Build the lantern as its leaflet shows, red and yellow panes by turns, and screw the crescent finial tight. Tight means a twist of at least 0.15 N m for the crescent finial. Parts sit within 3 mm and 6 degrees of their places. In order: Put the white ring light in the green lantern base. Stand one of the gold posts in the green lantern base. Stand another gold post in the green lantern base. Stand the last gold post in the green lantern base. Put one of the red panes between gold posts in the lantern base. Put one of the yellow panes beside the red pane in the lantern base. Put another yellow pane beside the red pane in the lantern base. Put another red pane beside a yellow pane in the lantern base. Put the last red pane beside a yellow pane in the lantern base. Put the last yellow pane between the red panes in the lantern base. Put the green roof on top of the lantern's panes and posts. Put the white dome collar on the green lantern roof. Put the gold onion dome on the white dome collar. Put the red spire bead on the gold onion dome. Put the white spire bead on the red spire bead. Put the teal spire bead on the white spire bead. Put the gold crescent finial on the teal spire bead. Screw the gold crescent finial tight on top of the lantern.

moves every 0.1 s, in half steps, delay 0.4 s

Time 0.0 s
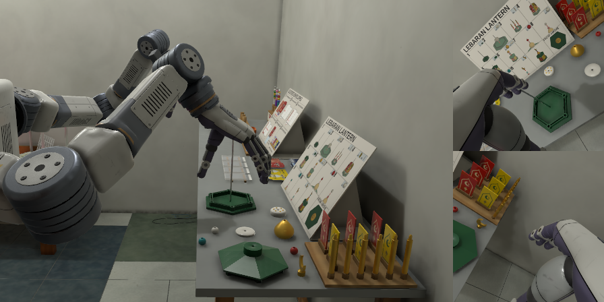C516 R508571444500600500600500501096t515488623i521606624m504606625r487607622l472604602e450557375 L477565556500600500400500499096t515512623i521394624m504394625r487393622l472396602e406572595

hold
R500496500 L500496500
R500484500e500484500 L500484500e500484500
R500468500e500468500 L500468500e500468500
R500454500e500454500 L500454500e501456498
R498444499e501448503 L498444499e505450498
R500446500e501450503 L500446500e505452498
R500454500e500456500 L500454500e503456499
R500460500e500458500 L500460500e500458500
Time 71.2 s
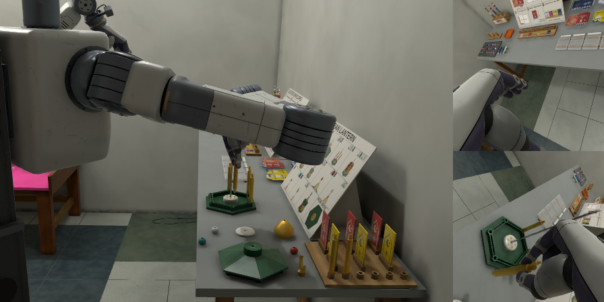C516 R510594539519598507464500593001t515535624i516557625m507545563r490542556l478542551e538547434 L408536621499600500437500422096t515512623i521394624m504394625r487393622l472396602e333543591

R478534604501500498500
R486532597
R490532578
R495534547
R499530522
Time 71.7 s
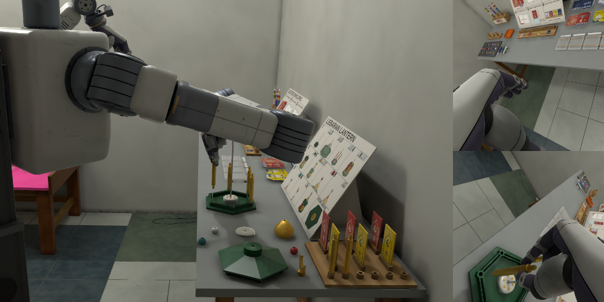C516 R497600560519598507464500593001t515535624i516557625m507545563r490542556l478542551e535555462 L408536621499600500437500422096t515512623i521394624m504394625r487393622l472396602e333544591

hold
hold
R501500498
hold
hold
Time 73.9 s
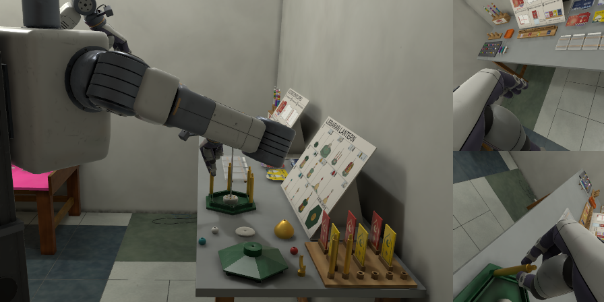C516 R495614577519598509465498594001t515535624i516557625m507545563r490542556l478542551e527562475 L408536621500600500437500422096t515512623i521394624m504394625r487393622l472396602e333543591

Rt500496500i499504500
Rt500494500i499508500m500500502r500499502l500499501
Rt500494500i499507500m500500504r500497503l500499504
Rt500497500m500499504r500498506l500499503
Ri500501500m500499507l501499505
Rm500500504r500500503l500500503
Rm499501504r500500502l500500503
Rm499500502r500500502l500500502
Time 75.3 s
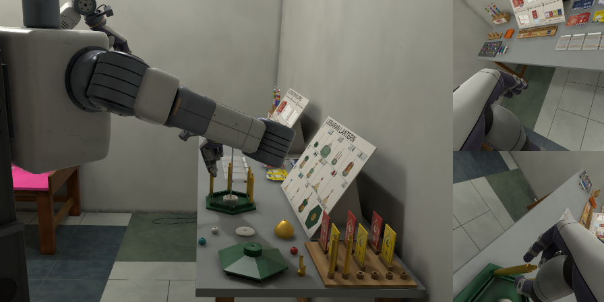C516 R495614577519598509465498594012t515528624i515566626m506544572r490540565l478540558e527562475 L408536621500600500437500422096t515512623i521394624m504394625r487393622l472396602e333543591

R500456500
R497446494500502500500
R493452483500506500500
R485460460499512502500
R486468442498518504500
R504478429500518504500
R527488424500516504500
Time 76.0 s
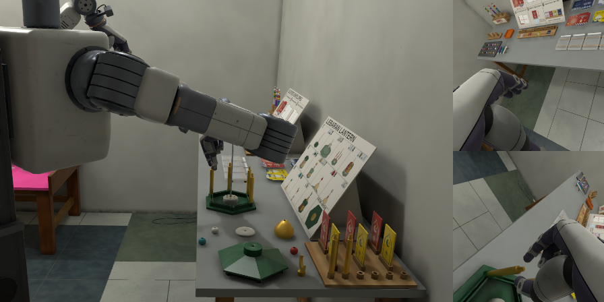C516 R495607577519598509465498594012t515528624i515566626m506544574r490540566l479539560e529559475 L408536621500600500437500422096t515512623i521394624m504394625r487393622l472396602e333543591

R551494418498516504500e527486412
R565496417498516504500e525478402
R571496413498516504500e520474395
R570496413498514504500
R571496411498516504500
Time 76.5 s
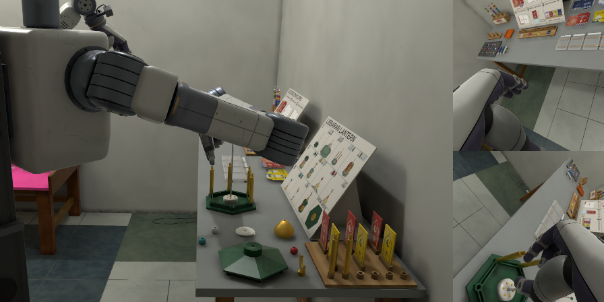C516 R494599562517598507478497597012t515528624i515566626m506544574r490540566l479539560e533558464 L408536621500600500437500422096t515512623i521394624m504394625r487393622l472396602e333543591

R571496413498516504500
R571496413498516504500
R571496413498514504500
R570496413499514502500
R570496413501516503500
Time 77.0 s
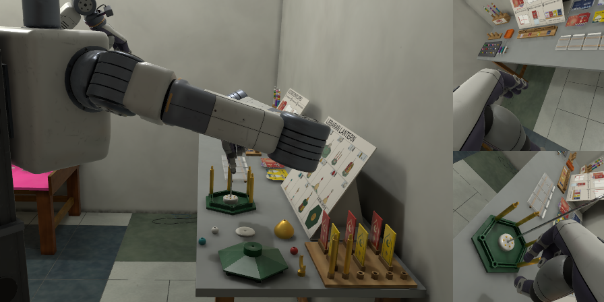C516 R512598540515599504492497600012t515528624i515566626m506544574r490540566l479539560e537552437 L408536621500600500437500422096t515512623i521394624m504394625r487393622l472396602e333543591

R571496413500516504500
R571496413498514504500
R573498414498514504500
R571500413498516504500
R573504414499514502500
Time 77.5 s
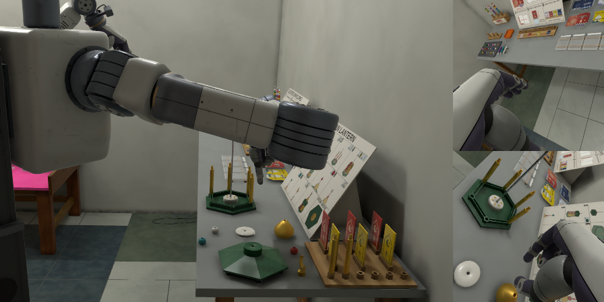C516 R528597519513599502504498600012t515528624i515566626m506544574r490540566l479539560e533542411 L408536621500600500437500422096t515512623i521394624m504394625r487393622l472396602e333543591

R573506414499514502500
R575510415499512502500
R575514415499512502500
R577516416501512503500e477486474
R574516417500512504500
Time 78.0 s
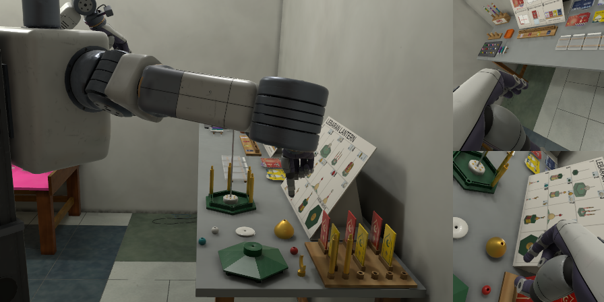C516 R546597497510600499517499598012t515528624i515566626m506544574r490540566l479539560e524531393 L408536621500600500437500422096t515512623i521394624m504394625r487393622l472396602e333543591

R568514425499510502500
R556516437497508501500
R538524459
R520528479500502500500
R506520492
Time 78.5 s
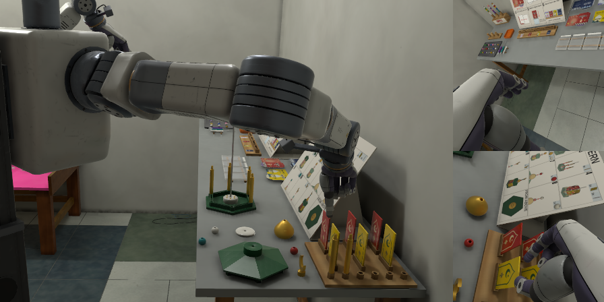C516 R565600476508600499528499596012t515528624i515566626m506544574r490540566l479539560e517525385 L408536621500600500437500422096t515512623i521394624m504394625r487393622l472396602e333544591

hold
hold
hold
R500500500
R500510500
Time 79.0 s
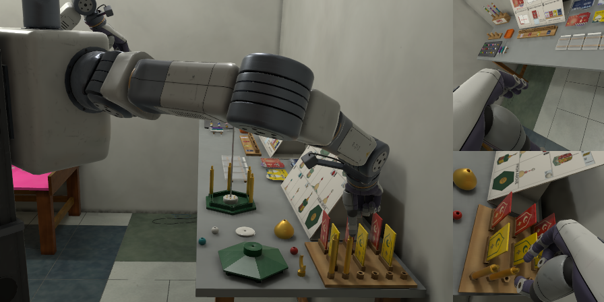C516 R576605464507600498533500595012t515528624i515566626m506544574r490540566l479539560e517525385 L408536621500600500437500422096t515512623i521394624m504394625r487393622l472396602e333544591

R499526502500502500500
R498538504t500503499i500496499l500500499
R499540502t501507499i501492498m500500498r500501498l500500498
R502530501t500502500i500497500m500500501r500501500l501500500
R500516500t501504499i501496499m500500499r500500499l501500499
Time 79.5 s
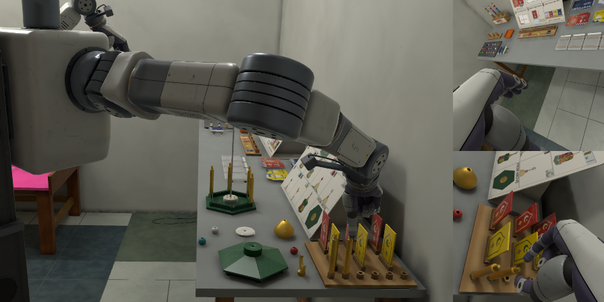C516 R576606464507600498533500595012t515528624i515566626m506544574r490540566l479539560e517525385 L408536621500600500437500422096t515512623i521394624m504394625r487393622l472396602e333544591

Rt500497501i499504501m500500502r500500501l500500501
Rm500500501
Rt500502501i500498501
Ri500496500
Rt500505500i501495500
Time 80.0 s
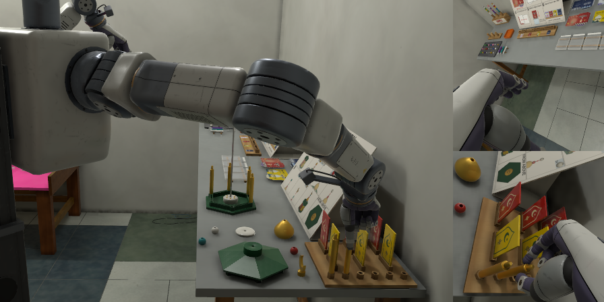C516 R576614464507600498533500594004t515533623i516560625m506544573r490540565l479539559e519528387 L408536621500600500437500422096t515512623i521394624m504394625r487393622l472396602e333544591

Rt500505500i501495500
Rt500502499i500498499
Rt500505498i500494498m500500499r500500499l501500499
Rt500510496i501490496m500500497r500500497l501500497
Rt501511496i502489496
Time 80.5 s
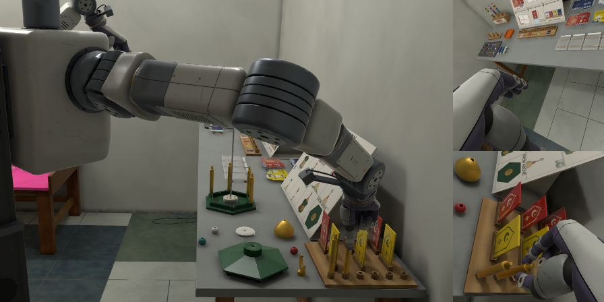C516 R576614464507600498533500594002t515534625i516559626m506544574r490541566l478539560e519527387 L408536621500600500437500422096t515512623i521394624m504394625r487393622l472396602e333544591

Rt501511497m500500497r500500497l501500497
Rm500500497r500500497l501501497
Rm500500497
Rm500500497r500500497l500500498
Rm500500497r500500497l500500498
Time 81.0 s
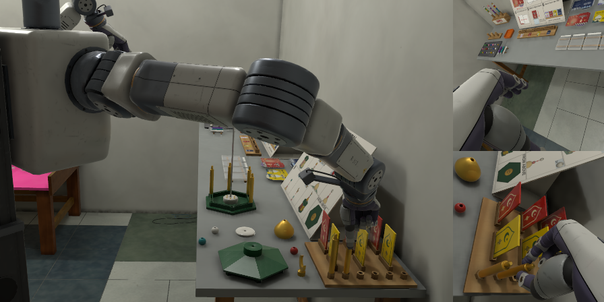C516 R576614464507600498533500594000t515535624i516557625m506544572r490540563l479539557e519527387 L408536621500600500437500422096t515512623i521394624m504394625r487393622l472396602e333544591

R500498500
R500482500m500500497r500501498l500501498
R500460500
R501434503m500500497r499501498
R500414509
R501404512m500501498r499501499l500501499
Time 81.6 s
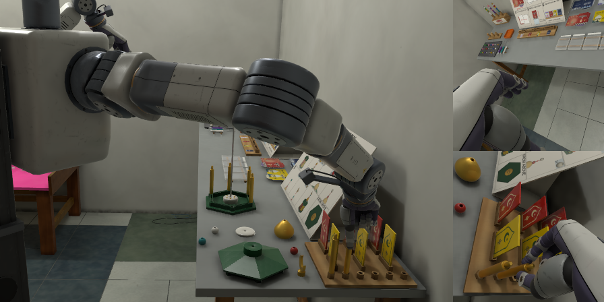C516 R576614464507600498533500594001t515535624i516557625m506544567r490540559l479540553e519527387 L408536621500600500437500422096t515512623i521394624m504394625r487393622l472396602e333544591

R496406516
R489426526
R476450540t502511497r500501499
R460478558
R448496572
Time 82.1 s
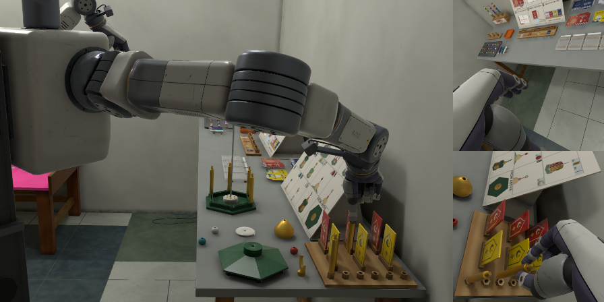C516 R576597466507600498533500594001t515535624i516557625m507544564r490541557l479541551e516524384 L408536621500600500437500422096t515512623i521394624m504394625r487393622l472396602e333544591

R438508582
R434512589
R430514592
R433514591
R430516592
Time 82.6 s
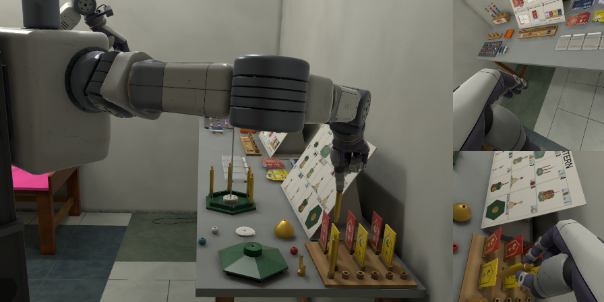C516 R568585477507600498533500594001t516535624i516557625m507545563r490542556l478541551e517524385 L408536621500600500437500422096t515512623i521394624m504394625r487393622l472396602e333544591

R433516591e542538566
R433514591e540540578
R432514593500498500500e538542586
R431520590
R431522590
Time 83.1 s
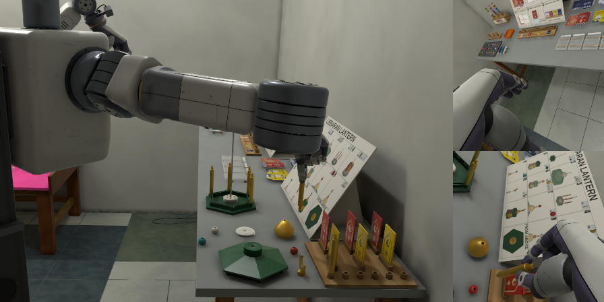C516 R551589500507600498533500594001t516535624i516557625m507545563r490542556l478541551e527534397 L408536621500600500437500422096t515512623i521394624m504394625r487393622l472396602e333544591

R433526587
R432532588
R435536588
R437538584e498542601
R441536580
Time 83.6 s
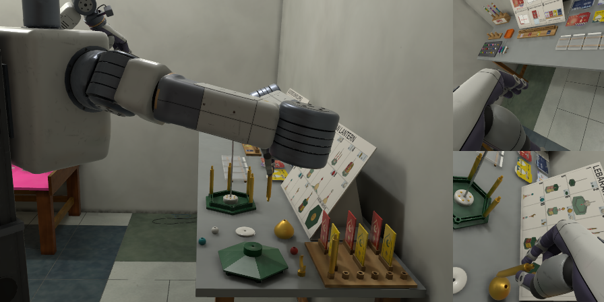C516 R534593523506600497533500594001t516535624i516557625m507545563r490542556l478541551e536545419 L408536621500600500437500422096t515512623i521394624m504394625r487393622l472396602e333543591

R449534570
R463536548
R480536525
R494522508
R499508502
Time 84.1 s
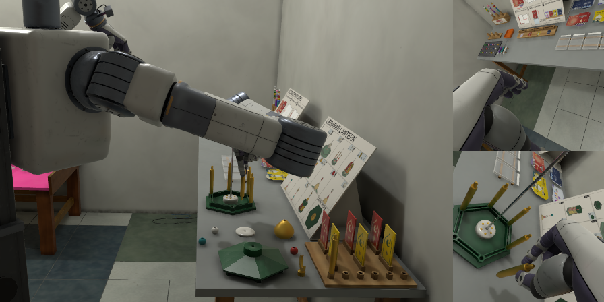C516 R519601543506600497533501594001t516535624i516557625m507545563r490542556l478541551e536557445 L408536621499600500437500422096t515512623i521394624m504394625r487393622l472396602e333544591

R500500500
hold
hold
R500502500
R500506500
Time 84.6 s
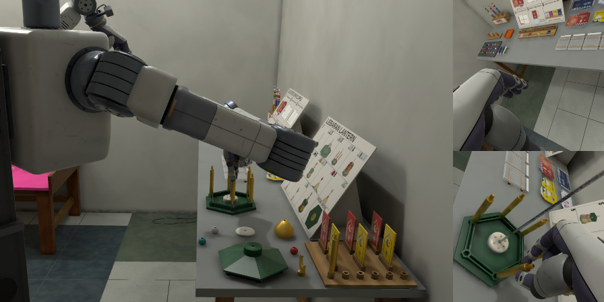C516 R512609552507600497533500594001t516535624i516557625m507545563r490542556l478541551e534562453 L408536621500600500437500422096t515512623i521394624m504394625r487393622l472396602e333544591

R498510499501500498500
R498510499
R498510499
R500510500
R500510500
R502508501
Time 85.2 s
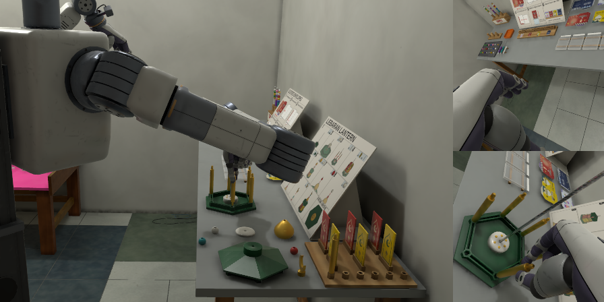C516 R512610552507600498533500594001t516535624i516557625m507545563r490542556l478541551e534562453 L408536621500600500437500422096t515512623i521394624m504394625r487393622l472396602e333544591

R502508501
R500510500
R498508499
hold
hold
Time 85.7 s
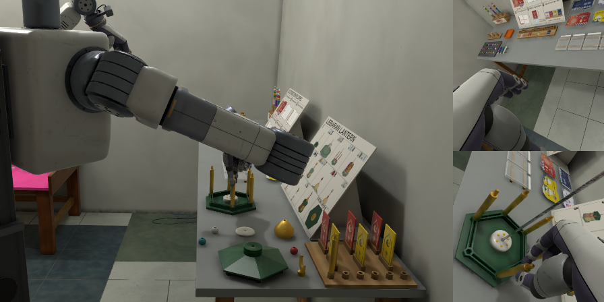C516 R512612552507600498533500594001t516535624i516557625m507545563r490542556l478541551e533564453 L408536621500600500437500422096t515512623i521394624m504394625r487393622l472396602e333544591

Rt500508497i501493497
Rt500503499i500497499
Rt500499500i500501500
Rt500497500i500503500
Rt500495500i500505500
Rt500493500i499506500m500498503r500500503l500500503
Rt499495500m500499503r500499503l500499503
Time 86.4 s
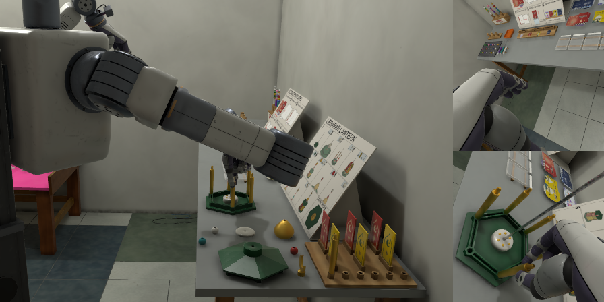C516 R512614552507600498533500595001t516535624i516558625m507545563r490542556l478541551e533564453 L408536621500600500437500422096t515512623i521394624m504394625r487393622l472396602e333544591

Rt499498500m500499507r500498507l501498506
Rr500499504l500499503
Rr500500504
Rm500500502r500500502l500500502
Rm500500502r500500502
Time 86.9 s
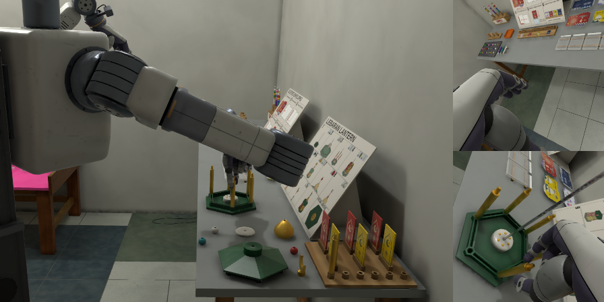C516 R512614552507600498533500594011t515528624i515565625m507544566r490542559l478541553e533564453 L408536621500600500437500422096t515512623i521394624m504394625r487393622l472396602e333544591

Rr500500502
Rm500500502r500500502l501500502
Rm499500502
Rm499500502r500499501
R500488500l500499501
R500466500
R504450497
R506450492e512470495
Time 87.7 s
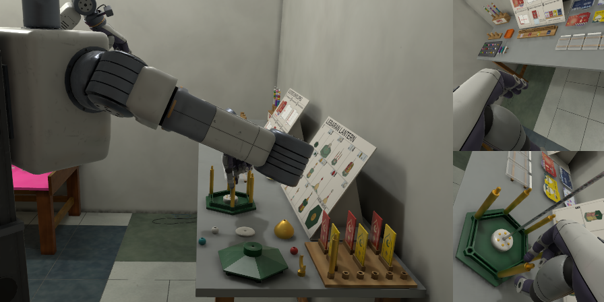C516 R512614552507600498533500594011t515528624i515566625m506543573r490541566l479540559e533564453 L408536621500600500437500422096t515512623i521394624m504394625r487393622l472396602e333544591

R516462475498496499500
R533474452499490497500
R548480428499486497500
R561480412500484496500
R563482404500482496500
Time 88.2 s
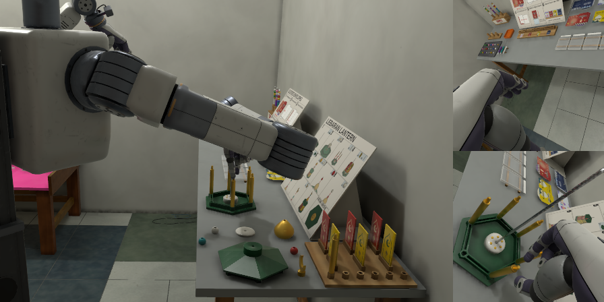C516 R513604551507600498532500595011t515528624i515566625m506543574r490540566l478539560e534561452 L408536621500600500437500422096t515512623i521394624m504394625r487393622l472396602e333543591

R563482404500482496500
R562486402497482496500
R560492401497482496500
R558498400499482497500
R557500399499484497500
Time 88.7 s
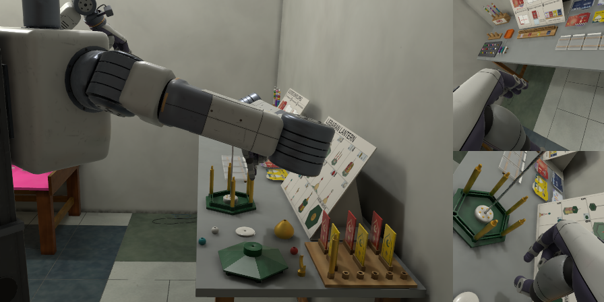C516 R526599531512599499519499598011t515528624i515566625m506543574r490540566l478539560e537551430 L408536621500600500437500422096t515512623i521394624m504394625r487393622l472396602e333543591

R558502400500484496500
R557504399500484496500
R559506398500484496500
R558508400499484497500
R560512401497484496500
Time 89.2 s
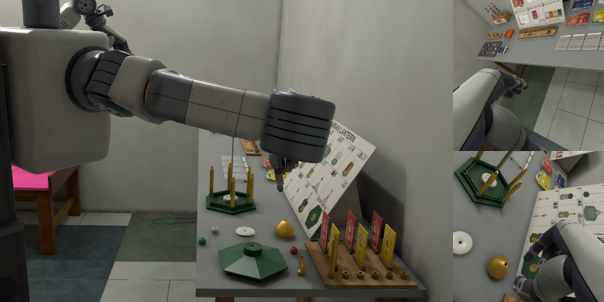C516 R541598505515599500504499600011t515528624i515566625m506543574r490540566l478539560e530538402 L408536621500600500437500422096t515512623i521394624m504394625r487393622l472396602e333543591

R562514402497484496500e469480465
R558514409500484496500
R550514420501486498500
R538518438499490497500
R524526463
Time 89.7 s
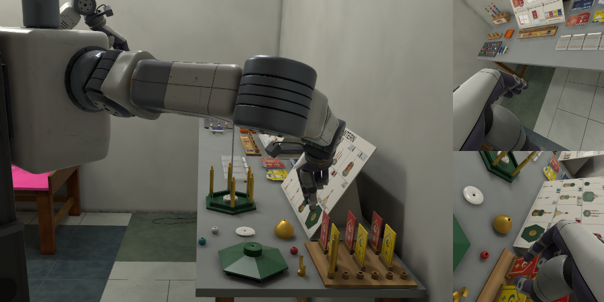C516 R555599482518598502492499600011t515528624i515566625m506543574r490540566l478539560e519526387 L408536621500600500437500422096t515512623i521394624m504394625r487393622l472396602e333543591

R511524483498496499500
R503514495
hold
hold
hold
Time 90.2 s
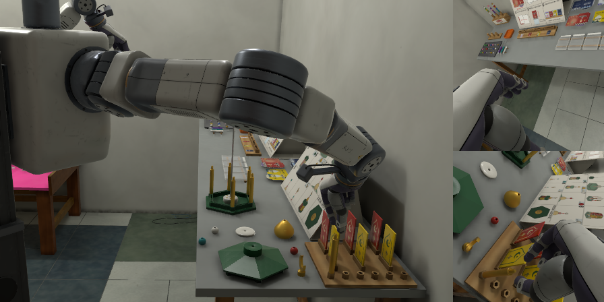C516 R567604463520598504482500598011t515528624i515566625m506543574r490540566l478539560e515524383 L408536621500600500437500422096t515512623i521394624m504394625r487393622l472396602e333544591

R498518504
R497534505
R498542504t501505499i501495499r500500499l500501499
R500536500t500501500i500500501r500501500
R499524502t500504499i500496499r500500499
Rt500498500i500501500r500500501l501500500
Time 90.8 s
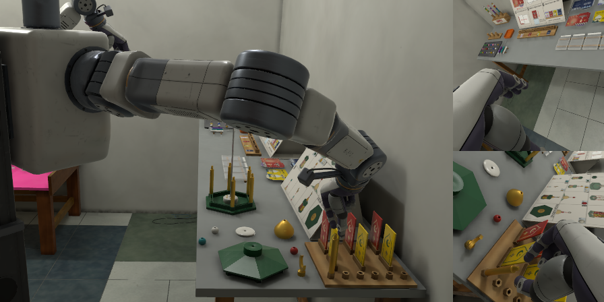C516 R567605463520598504481500598011t515528624i515566625m506543574r490540566l478539560e516525383 L408536621500600500437500422096t515512623i521394624m504394625r487393622l472396602e333543591

R500502500
Rt500502501i500497501
Rt500503501i500497501
Rt500504500i500495500
Rt500505500i501493500
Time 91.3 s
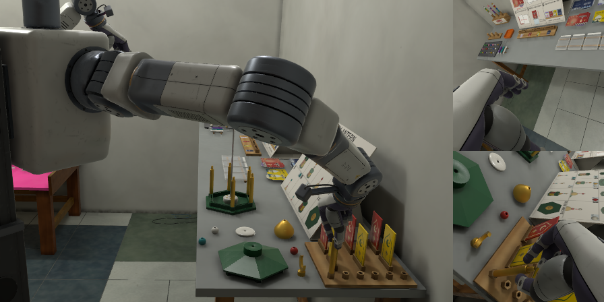C516 R567614464520598504481500598007t515531624i515563625m506543574r490540565l478540559e518527386 L408536621500600500437500422096t515512623i521394624m504394625r487393622l472396602e333543591

Rt500505500
Rt500502500i500497500
Rt500504499i500495498r500500499
Rt501508497i501491496m501500498r500500497l500500498
Rt501512496i502488495m501500497
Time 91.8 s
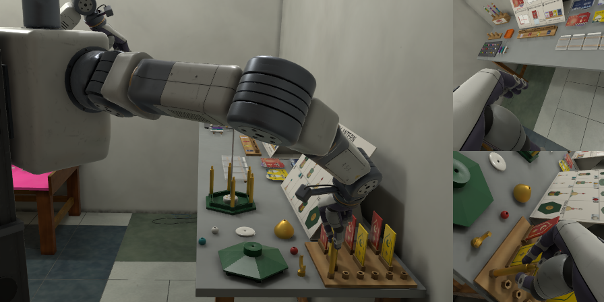C516 R567614464520598504481500598003t515533624i516560626m506543574r490540566l479539559e518527386 L408536621500600500437500422096t515512623i521394624m504394625r487393622l472396602e333544591

Rr500500497l501500497
Rt501512496i502488496m500500497r500500497
Rm500500497r500500497l501500498
Rm500500497r500500497l500500498
hold
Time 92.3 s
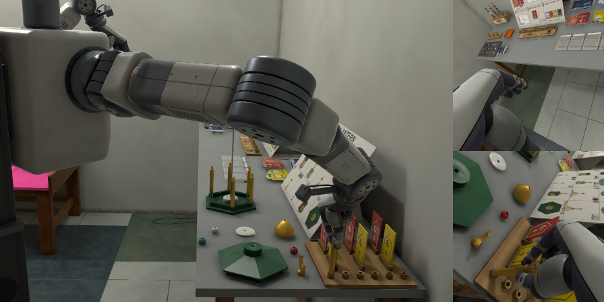C516 R567614464520598504481500598001t515534625i516557626m506543573r490540565l479539558e518527385 L408536621500600500437500422096t515512623i521394624m504394625r487393622l472396602e333544591

R500490500m500500497r500501497l500500498
R500474500
R495466504m500500497r500501497l500501498
R486474517
R470486539502500501500m500501497r500501498l500501498
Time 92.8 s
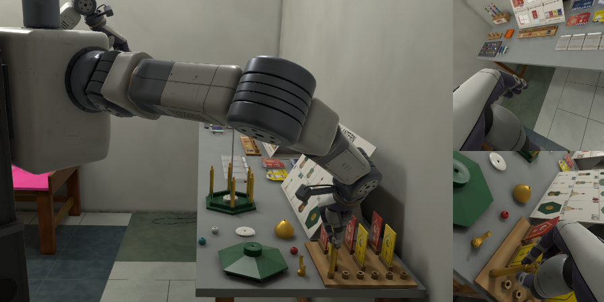C516 R567614464520598504481500598000t515535624i516557626m507544568r490540560l479540554e518527385 L408536621500600500437500422096t515512623i521394624m504394625r487393622l472396602e333543591

R452492560
R438492578
R430490587r499502499l500501500
R428492591
R428494593
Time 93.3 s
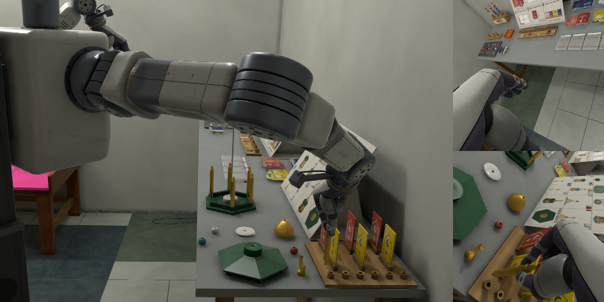C516 R563608469520598504481500598001t515535624i516557626m507544564r490541557l478541551e517525384 L408536621500600500437500422096t515512623i521394624m504394625r487393622l472396602e333544591

R428496591
R430496592
R430496592
R430496592
R429496594e537546583
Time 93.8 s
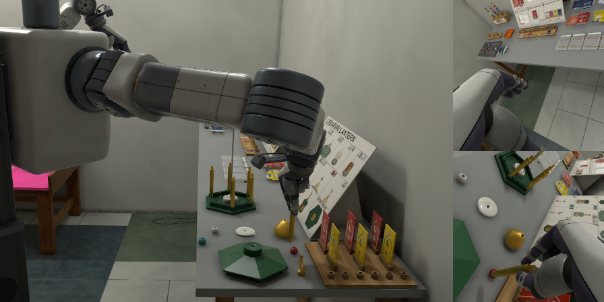C516 R545606491520598504481500598001t515535624i516557626m507545563r490543556l478542551e522530391 L408536621500600500437500422096t515512623i521394624m504394625r487393622l472396602e333543591

R432498593
R432498593
R432498593
R434498594
R434500594
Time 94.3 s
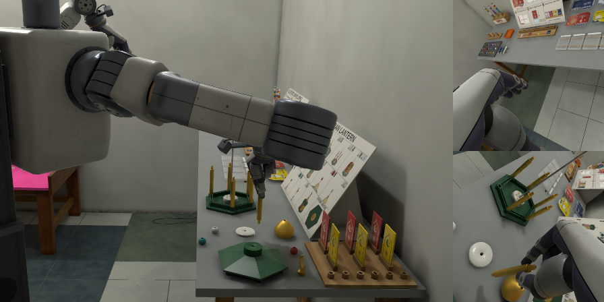C516 R529606513520598504481500598001t515535624i516557626m507545563r490543556l478542551e532542407 L408536621500600500437500422096t515512623i521394624m504394625r487393622l472396602e333543591

R433500596
R435500595e492530621
R440500590
R447502578
R461510556
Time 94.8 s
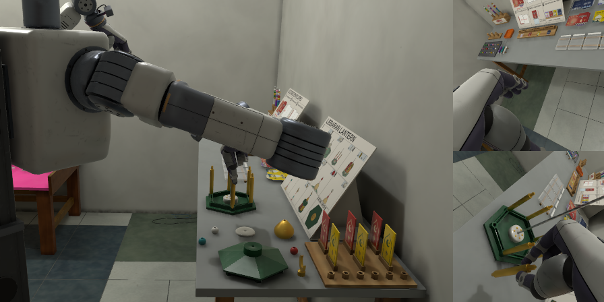C516 R511605537520598504481500598001t515535624i516557626m507545563r490543556l478542551e536555434 L408536621499600500437500422096t515512623i521394624m504394625r487393622l472396602e333543591

R476520532
R491522513
R497512505
hold
hold
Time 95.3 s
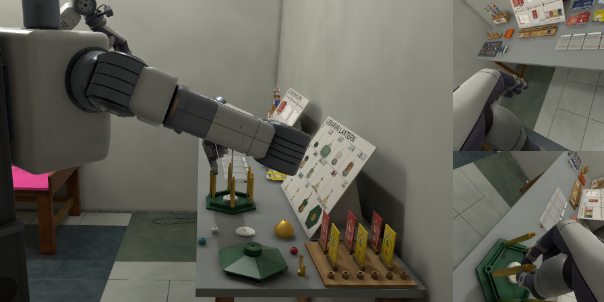C516 R497607559520598504481500598001t515535624i516557626m507545563r490543556l478542551e533561460 L408536621500600500437500422096t515512623i521394624m504394625r487393622l472396602e333544591

hold
R501502498
R501506498503500499500
R501510498504500500500
R500510500
R500510500504500502500
